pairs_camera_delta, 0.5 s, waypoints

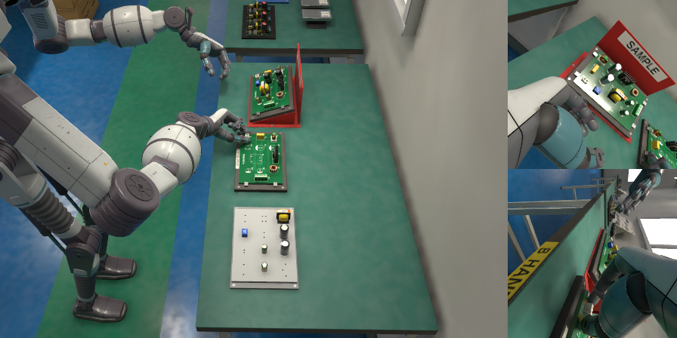R -29 -116 1597, 82 36 45, -1 -77 63, 10, tips 21 36 153, 24 76 155, 9 55 79. L -132 -352 1733, 23 92 -30, -79 0 -61, 30, tips 22 -33 153, 30 -83 154, 6 -83 154. Base. Camera 1122, 1 -69 -73

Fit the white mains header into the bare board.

R: position x=+0 y=-2 z=-1 rotation rx=-0.9 ry=+0.1 rz=+0.2 grip=+12 thumb thumb_x=+1 thumb_y=-7 thumb_z=+0 index index_x=-1 index_y=+11 index_z=+0 middle middle_x=+0 middle_y=-1 middle_z=+13 | L: position x=+1 y=-1 z=+0 rotation rx=+0.1 ry=-0.1 rz=-0.5 grip=+1 thumb thumb_x=+0 thumb_y=+1 thumb_z=+0 index index_x=+0 index_y=+0 index_z=+0 middle middle_x=+0 middle_y=+0 middle_z=+0 | base forward=+0 left=+0 turn_left=+0.0
